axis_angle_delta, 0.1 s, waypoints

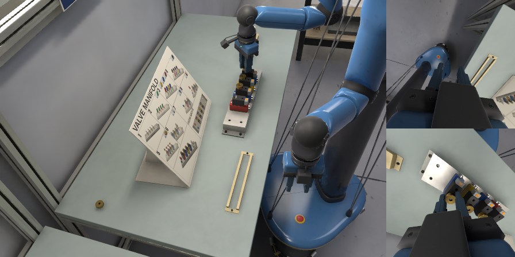R 290 -198 111, 0 0 -100, -34 94 0, 24. L 284 393 140, 0 0 -100, 97 -26 0, 36. Base. Camera 564 875 953, -2 -68 -73, -99 12 -9

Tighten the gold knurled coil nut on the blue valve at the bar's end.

right position: 0.1 0.0 0.1; rotation: -0.03 0.10 0.99 0.2; gripper: 3.2
left position: 0.0 0.0 -0.1
base: 0.0 0.0 0.0
